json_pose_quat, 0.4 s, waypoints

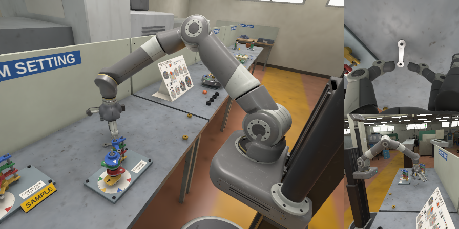R 670 139 920, 3 -2 -100, 87 -49 3, 29, tips 0 -27 158, 30 124 157, 0 25 160, -30 125 157. Base. Camera 37 608 1482, 47 -73 -50, -81 -58 9
{"arm": {"position": [0.670, 0.139, 0.920], "rotation": [0.014, 0.864, 0.504, 0.007], "gripper": 0.029, "thumb": [0.000, -0.027, 0.158], "index": [0.030, 0.124, 0.157], "middle": [0.000, 0.025, 0.160], "ring": [-0.030, 0.125, 0.157]}, "base": [0.000, 0.000, 0.000]}

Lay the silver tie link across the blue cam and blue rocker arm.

{"arm": {"position": [0.670, 0.138, 0.855], "rotation": [0.014, 0.863, 0.504, 0.008], "ring": [-0.030, 0.124, 0.157]}}
